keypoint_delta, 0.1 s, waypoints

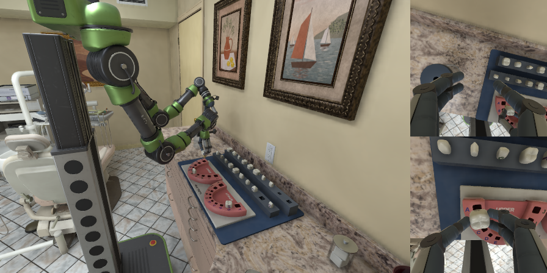R 1 519 1050, 4 100 -7, 51 -8 -85, 27, tips 0 -21 144, 12 23 147, -12 23 147. L 55 367 1259, 24 97 9, 50 -4 -87, 52, tips 0 35 145, 12 -34 147, -12 -34 147. Base. Camera 634, 0 37 93, 100 -1 0

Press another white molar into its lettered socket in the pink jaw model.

R499536499507499490493502513t500523490i500478492m500477491 L500500500502500496498500504t500501500i500500499m500500499 B500500500
